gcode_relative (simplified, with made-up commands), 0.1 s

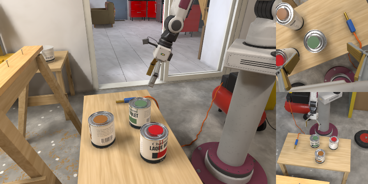R 443 363 727, 27 23 -93, 53 -84 -6, 144. Camera 51 1087 1092, 47 -75 -46, -85 -53 0

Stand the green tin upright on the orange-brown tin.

G91 G1 X1.5 Y10.2 Z-14.8 A0.7 B-1.7 C2.2 S143.9
